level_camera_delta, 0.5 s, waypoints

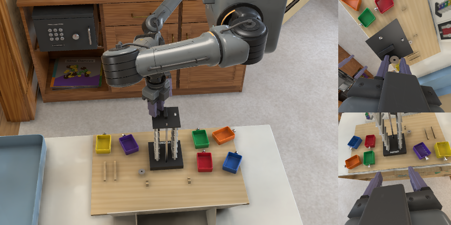R -21 1293 1358, 11 71 -70, -99 0 -16, 74. L -31 1173 1155, 0 100 0, -61 0 -79, 31. Base. Camera 1449, 1 72 70, 100 -1 0

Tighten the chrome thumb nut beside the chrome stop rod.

R500500500 L499500500500373500500 B500500500
